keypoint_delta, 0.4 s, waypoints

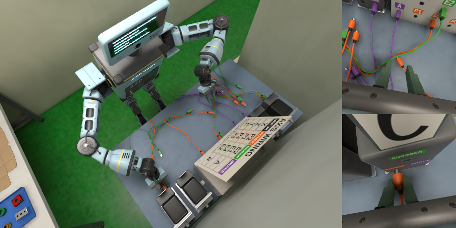R -121 1154 94, 32 87 -38, -76 0 -64, 19. L 188 1055 605, 32 87 -39, -76 -1 -65, 31. Base. Camera 1198, -6 90 43, 100 7 0

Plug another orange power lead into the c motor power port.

R507502491488498485517498510 L501500499499501501499501500 B500500500
